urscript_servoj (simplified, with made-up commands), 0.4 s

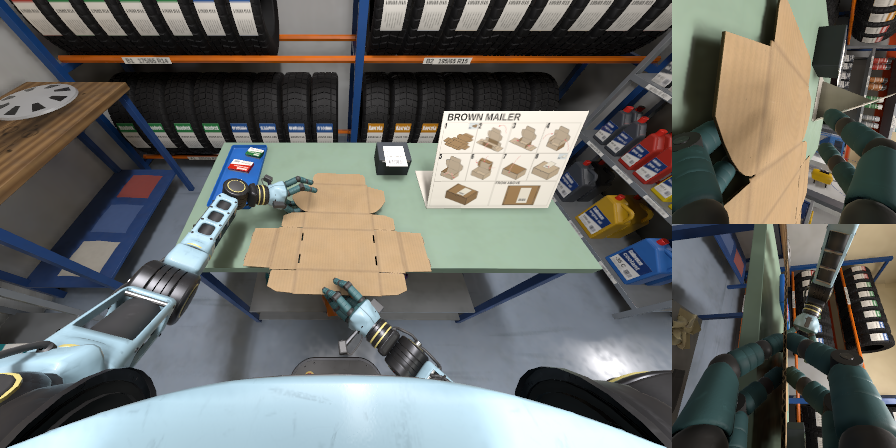R joints -33 25 -35 114 -15 13 17, 317 9 930, 71 70 -7, 10 0 99, 0, tips 18 -5 130, 19 7 131, -19 7 130, -19 -6 130. L joints 38 17 -26 50 95 -59 95, 626 95 932, 35 -84 -42, 16 -39 91, 71, tips 19 43 131, 19 -44 131, -19 -43 131, -19 43 131. Torso joints 800. Base. Head 0 55. Camera 125 0 1489, 57 0 -82, 0 -100 0
right: servoj([-0.5799, 0.4296, -0.6028, 1.9824, -0.2607, 0.2288, 0.2991])
right: rq_move(255)
right: set_thumb([0.018, -0.005, 0.130])
right: set_index([0.019, 0.007, 0.131])
right: set_middle([-0.019, 0.007, 0.130])
right: set_ring([-0.019, -0.006, 0.130])
left: servoj([0.6580, 0.3047, -0.4606, 0.8769, 1.6602, -1.0321, 1.6639])
left: rq_move(94)
left: set_thumb([0.019, 0.043, 0.131])
left: set_index([0.019, -0.044, 0.131])
left: set_middle([-0.019, -0.043, 0.131])
left: set_ring([-0.019, 0.043, 0.131])
set_torso([0.800])
set_base([0.000, 0.000, 0.0000])
set_head([-0.0016, 0.9586])

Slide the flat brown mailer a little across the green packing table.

right: servoj([-0.5303, 0.3218, -0.5766, 1.6996, -0.2873, 0.4900, 0.2033])
right: rq_move(254)
right: set_thumb([0.018, 0.017, 0.115])
right: set_index([0.019, -0.028, 0.104])
right: set_middle([-0.019, -0.028, 0.104])
right: set_ring([-0.019, 0.028, 0.104])
left: servoj([0.6564, 0.3002, -0.4632, 0.8820, 1.6557, -1.0247, 1.6697])
left: rq_move(95)
left: set_index([0.019, -0.043, 0.131])
left: set_middle([-0.019, -0.044, 0.131])
left: set_ring([-0.019, 0.044, 0.131])
